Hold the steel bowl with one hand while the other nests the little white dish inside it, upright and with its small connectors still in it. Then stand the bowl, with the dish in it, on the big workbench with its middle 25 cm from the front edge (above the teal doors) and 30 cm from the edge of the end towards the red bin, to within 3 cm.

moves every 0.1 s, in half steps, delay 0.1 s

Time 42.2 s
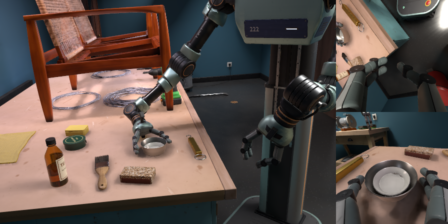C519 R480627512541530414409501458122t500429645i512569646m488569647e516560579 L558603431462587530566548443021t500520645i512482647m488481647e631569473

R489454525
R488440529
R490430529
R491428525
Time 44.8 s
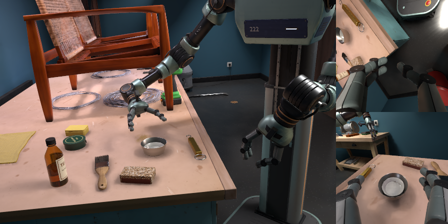C519 R476606521541530414409501458122t500429645i512569646m488569647e517553601 L558603431462587530566548443021t500520645i512482647m488481647e631569473

hold
hold
hold
hold
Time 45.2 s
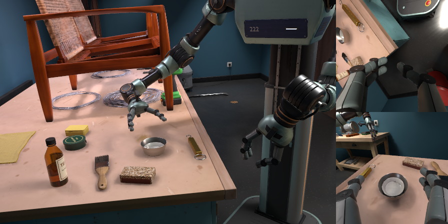C519 R476606521541530414409501458122t500429645i512569646m488569647e517553601 L558603431462587530566548443021t500520645i512482647m488481647e631569473

done
